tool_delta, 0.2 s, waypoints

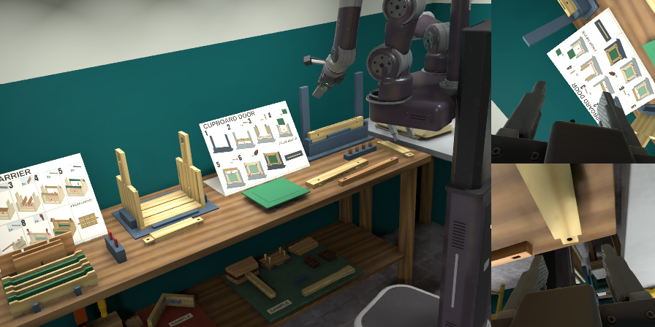R 613 750 1974, 22 84 -50, 92 0 40, 68. L 224 419 1660, -22 61 76, -45 63 -63, 66. Base. Camera 832, -4 38 92, 100 9 0

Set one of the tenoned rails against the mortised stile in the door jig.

R504498515500500499500 L500500500500500499500 B500500500
